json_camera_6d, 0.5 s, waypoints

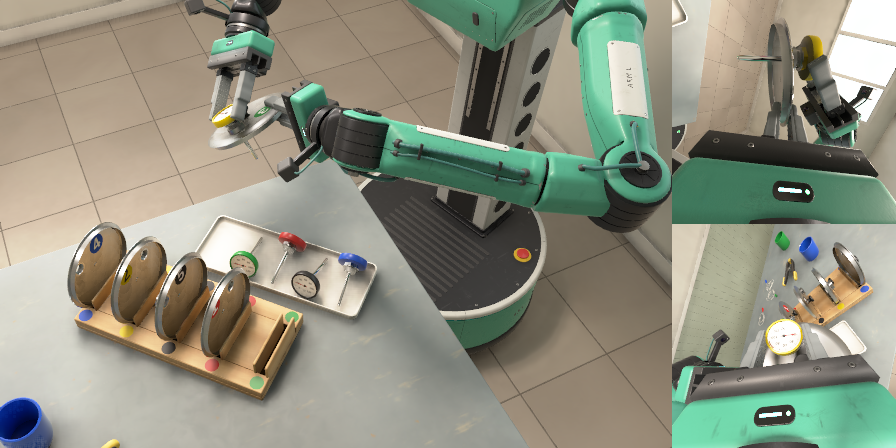R -169 -172 1158, -20 97 -13, -66 -4 75, 51. L -96 -183 1178, -63 -33 71, -25 -77 -58, 11. Camera 1095, 1 -63 -77
{"right": {"position": [-0.169, -0.172, 1.158], "rotation": [-0.726, -0.236, -0.646, -0.658, -0.035, 0.753], "gripper": 0.051}, "left": {"position": [-0.096, -0.183, 1.178], "rotation": [-0.737, 0.544, -0.402, -0.254, -0.773, -0.581], "gripper": 0.011}}

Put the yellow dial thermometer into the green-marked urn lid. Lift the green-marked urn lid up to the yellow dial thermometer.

{"right": {"position": [-0.169, -0.173, 1.157], "rotation": [-0.726, -0.235, -0.646, -0.658, -0.036, 0.753], "gripper": 0.070}, "left": {"position": [-0.095, -0.182, 1.178], "rotation": [-0.736, 0.545, -0.402, -0.255, -0.773, -0.581], "gripper": 0.000}}
